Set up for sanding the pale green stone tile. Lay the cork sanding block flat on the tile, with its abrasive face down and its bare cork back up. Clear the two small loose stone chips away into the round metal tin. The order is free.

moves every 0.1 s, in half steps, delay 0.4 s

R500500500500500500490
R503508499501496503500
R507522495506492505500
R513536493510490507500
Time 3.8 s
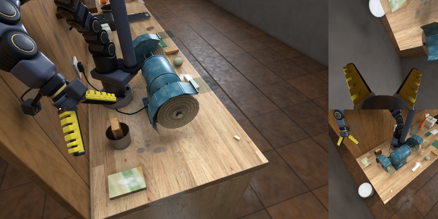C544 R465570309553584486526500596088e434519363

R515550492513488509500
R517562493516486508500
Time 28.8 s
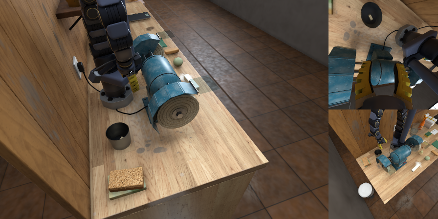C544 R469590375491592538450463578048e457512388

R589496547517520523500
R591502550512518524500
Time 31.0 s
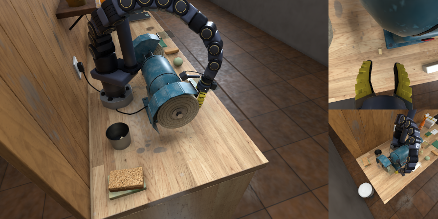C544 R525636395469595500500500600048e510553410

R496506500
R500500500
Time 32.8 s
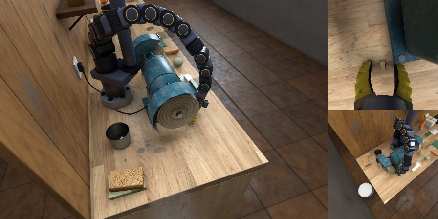C544 R520656393470595497500503600049e511568407

hold
hold
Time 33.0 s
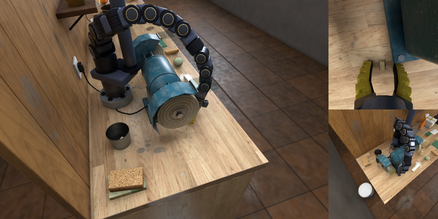C544 R520656394470595498500502600039e511568407

hold
hold
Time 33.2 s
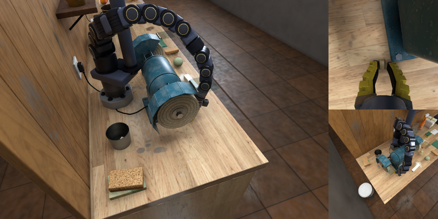C544 R520656394470595498500502600016e511568407

R497500496
R499494497497500501497
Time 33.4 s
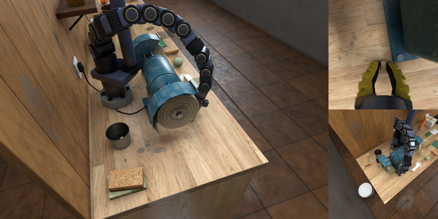C544 R520656394470595498500502600014e511568407

R501484498
R504474500
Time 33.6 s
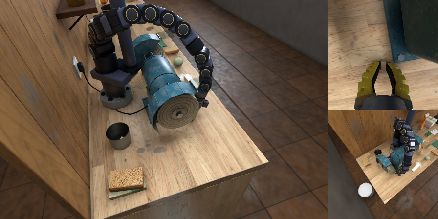C544 R520656394470595498500503600013e511568407

R509470500
R508470502
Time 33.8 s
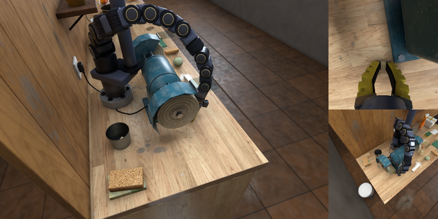C544 R520656394470595497500503600012e511568407

R506476501
hold
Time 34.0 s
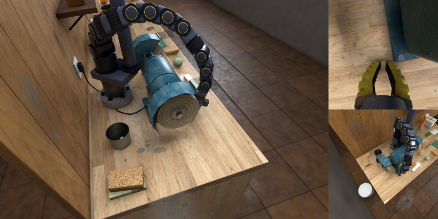C544 R520654393470595496500504600011e511567407

hold
hold
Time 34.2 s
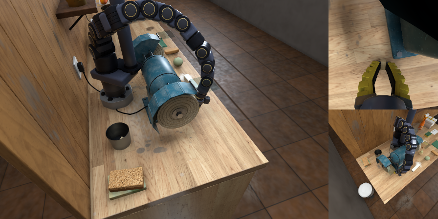C544 R521651393470595496500504600011e511564408

R504482505502500501500
R511464513504500502500
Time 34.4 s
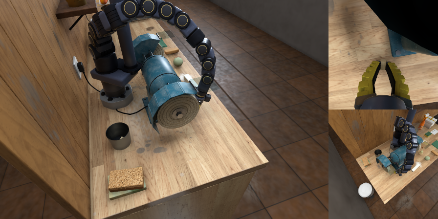C544 R522648393470595496500504600011e511562409

R519450524507500504500
R523440533511500508500
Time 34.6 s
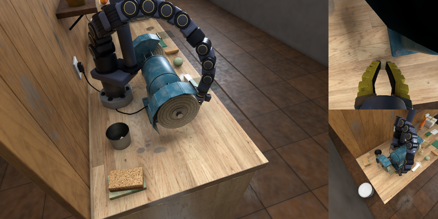C544 R522648393470595496500504600011e511562409

R525426543517500511500
R527416548523500512500
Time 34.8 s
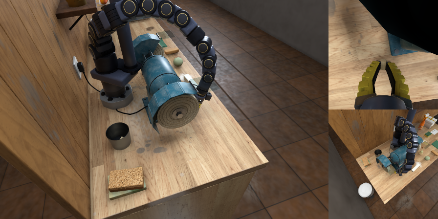C544 R522646394469595497500503600011e511561409

R521408545527504512500
R513402536533506511500
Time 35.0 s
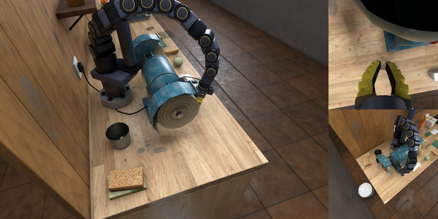C544 R524642396468595499500501600011e511558411

R497406523536508505500
R483412507537510499500
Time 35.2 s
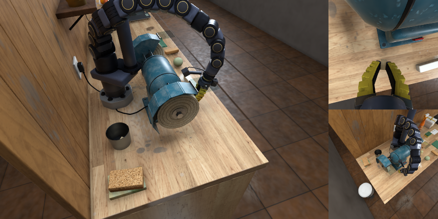C544 R527631402464593506500493600011e511553411

R467420489537512494500
R457426475537514490500
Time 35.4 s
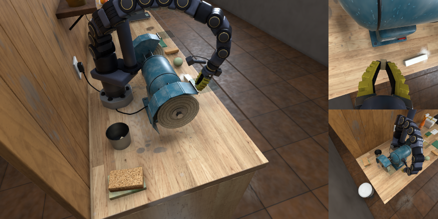C544 R529621407460590517502482598011e512549409

R441434462533514488500
R428442456528514485500
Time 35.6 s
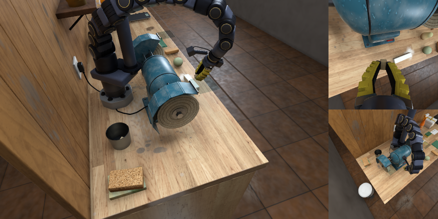C544 R528611409460587530505469595011e511543406

R419456448519512485500
R414466444510508485500
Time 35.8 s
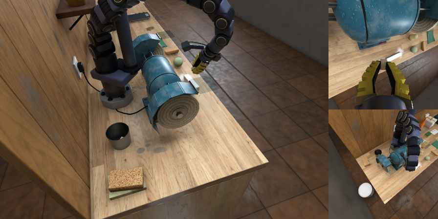C544 R525604408463584540507460591011e506537402

R410480444503506486500
R407490444493504487500
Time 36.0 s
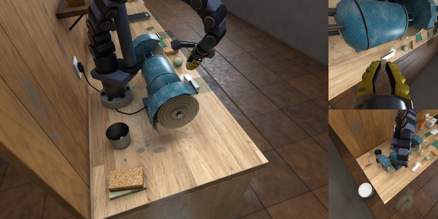C544 R517595402471578555510446583011e500531396

R405502448486500488500e430470488
R405512448479498489500
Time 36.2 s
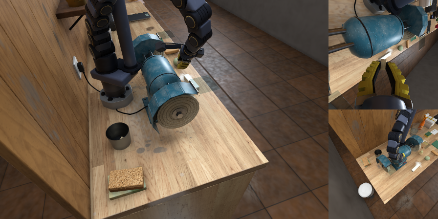C544 R508591396478576561510440579011e492525392

R406522451473498491500
R407530453469496490500
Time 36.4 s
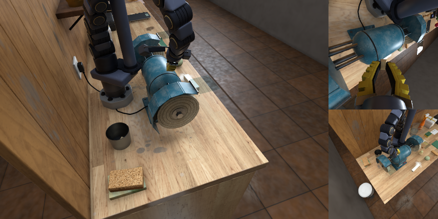C544 R498589390484577561509439579011e484521388

R411540455466494491500
R414548457465496493500
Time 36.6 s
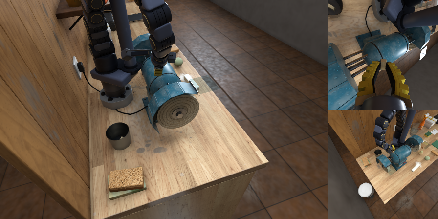C544 R488589384488582556506444583011e476518387

R420558463467496494500
R426570468467494494500
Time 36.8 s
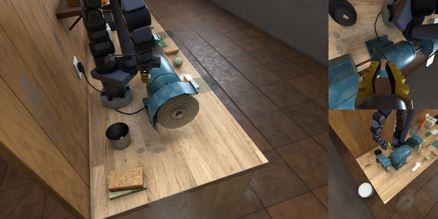C544 R480591380490586550504451587011e469516387

R435580473469494495500
R446588478474496498500
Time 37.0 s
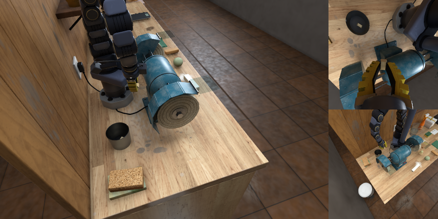C544 R468597374493593535500464593011e463515388

R458594485480498499500
R472594490486498497500
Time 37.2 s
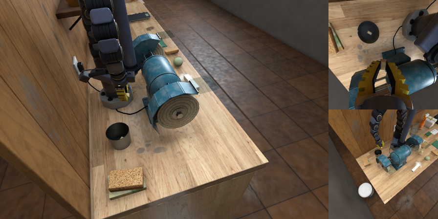C544 R459604370495597523498476597011e457516387

R484578496492498498500
R494560499496500500500
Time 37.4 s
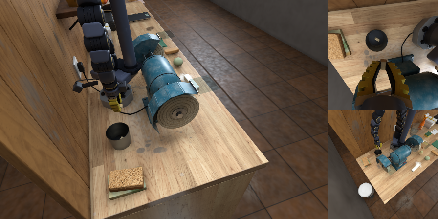C544 R454610367496599515496485599011e453519385

R497532501
R499510502
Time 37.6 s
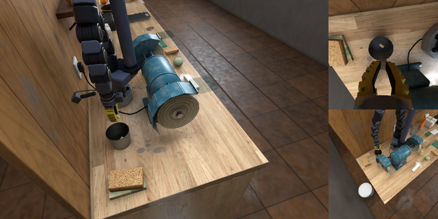C544 R449621365496600507495492600011e450526380

hold
hold
